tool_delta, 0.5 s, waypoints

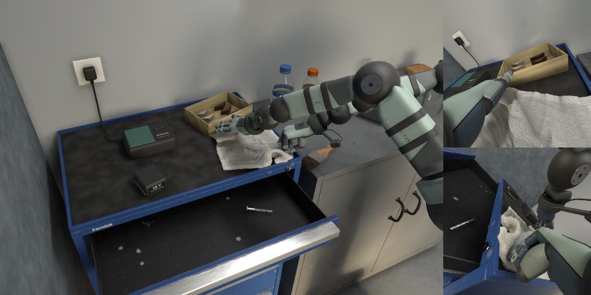R 197 673 846, -26 96 2, -96 -26 6, 0, tips 18 37 67, 16 31 100, 5 36 62, -8 34 56. L 70 654 912, 15 91 39, 89 5 -46, 24, tips 46 -87 63, 22 -119 84, 4 -129 86, -15 -122 81. Camera 806, 0 61 79, 100 0 0

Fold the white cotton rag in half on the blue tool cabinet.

R500495511501500499500t500500500i499506502m500500500r500500500 L500499501500500500499t500500500i500499497m500500500r500499499
